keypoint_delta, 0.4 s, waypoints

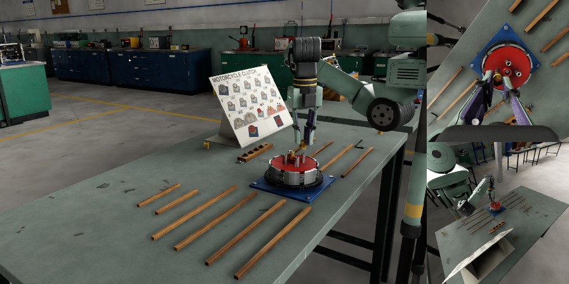R 245 327 996, 0 100 0, -99 0 -11, 18. Base. Camera 468, -1 31 95, 100 4 0

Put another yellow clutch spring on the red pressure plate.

R501522500491499499507499501 B500500500
